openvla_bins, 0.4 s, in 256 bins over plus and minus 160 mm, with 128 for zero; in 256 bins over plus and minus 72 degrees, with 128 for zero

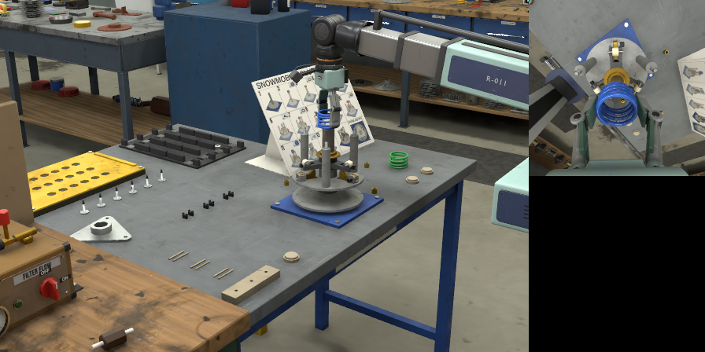R 166 -149 1893, 2 93 36, -36 -33 87, 57. Base. Camera 795, -2 -93 -36

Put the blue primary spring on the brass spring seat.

128 163 141 128 128 128 117 128 128 128
